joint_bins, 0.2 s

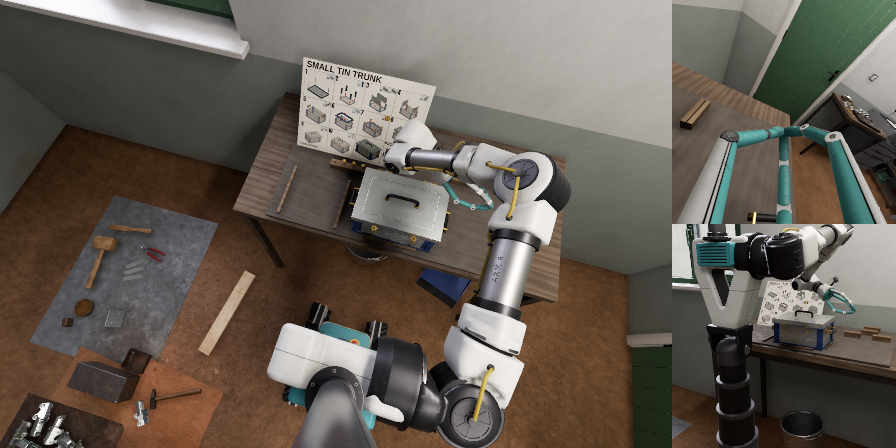R joints 108 8 -138 89 104 -114 -103, 536 -287 197, -24 -89 -39, -97 23 7, 0, tips 0 -6 199, 5 3 200, -5 3 200. Torso joints 402. Base. Camera 37 9 1051, 35 11 -93, 29 -96 0

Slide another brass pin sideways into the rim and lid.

129 128 128 131 129 128 130 1 128 128 128 128 128 128 128 128 128 128 152 134 128
